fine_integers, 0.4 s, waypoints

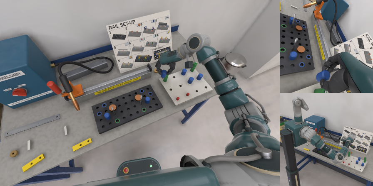R 540 -209 168, 0 -2 -100, 43 90 -1, 20, tips 15 30 124, 24 65 125, 5 65 125, -10 42 56, -22 42 51. Base. Head -9 59. Camera 121 -15 700, 50 -7 -86, -15 -99 0
54033,-20930,16805,6851,30606,-250,2009,1499,2989,12405,2444,6478,12492,536,6519,12509,-1029,4205,5625,-2191,4208,5069,0,0,0,-1501,10348

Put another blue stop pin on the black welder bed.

49924,-13970,13580,6843,30652,-168,565,1726,5459,11511,2230,5281,12116,534,5338,12017,-1051,4226,5614,-2153,4209,5052,-24,9,1,-1499,10339
